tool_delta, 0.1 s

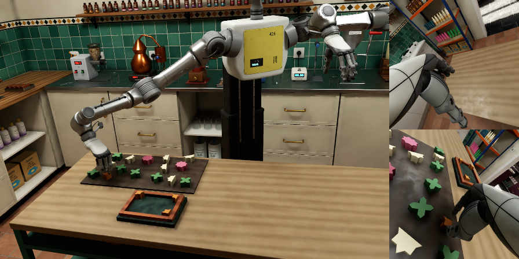R -441 734 1298, 0 100 0, 71 0 -70, 16, tips 15 28 134, 16 74 135, 7 47 80, -11 43 71. L 513 369 1278, 0 100 0, -34 0 94, 104, tips 9 10 133, 25 -112 135, 6 -113 135, -11 -113 131. Base. Camera 1631, -3 40 92, 100 7 0

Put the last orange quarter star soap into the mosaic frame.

R500500502500500500499t499500500i500500500m500501500r500500499 L500500500500500500500
